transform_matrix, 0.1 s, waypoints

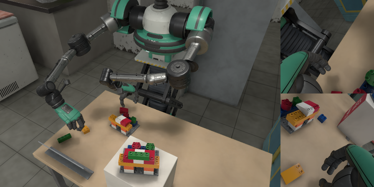R 585 -165 89, 0 -5 -100, -5 100 -5, 16, tips 16 34 122, 23 65 125, 6 64 123, -10 40 64, -21 39 58. L 323 -32 83, 1 0 -100, 87 -50 1, 55, tips 15 -12 124, 23 -81 125, 7 -82 126, -10 -40 66, -22 -39 59. Base. Camera 1020 410 812, -68 -37 -63, -47 88 0
right matrix: -0.999 -0.051 -0.003 0.585 -0.051 0.997 -0.053 -0.165 0.006 -0.053 -0.999 0.089; gripper: 0.016; thumb: 0.016 0.034 0.122; index: 0.023 0.065 0.125; middle: 0.006 0.064 0.123; ring: -0.010 0.040 0.064; little: -0.021 0.039 0.058
left matrix: 0.499 0.866 0.010 0.323 0.866 -0.499 0.004 -0.032 0.008 0.007 -1.000 0.083; gripper: 0.055; thumb: 0.015 -0.012 0.124; index: 0.023 -0.081 0.125; middle: 0.007 -0.082 0.126; ring: -0.010 -0.040 0.066; little: -0.022 -0.039 0.059
base: 0.000 0.000 0.000

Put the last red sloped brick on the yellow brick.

right matrix: -0.935 0.354 -0.007 0.615 0.354 0.935 -0.007 -0.215 0.004 -0.009 -1.000 0.070; gripper: 0.028; thumb: 0.015 0.025 0.124; index: 0.023 0.069 0.125; middle: 0.006 0.069 0.125; ring: -0.011 0.040 0.066; little: -0.021 0.039 0.060
left matrix: 0.793 0.609 0.012 0.322 0.610 -0.793 -0.010 -0.064 0.004 0.015 -1.000 0.067; ring: -0.010 -0.041 0.066; little: -0.021 -0.039 0.060
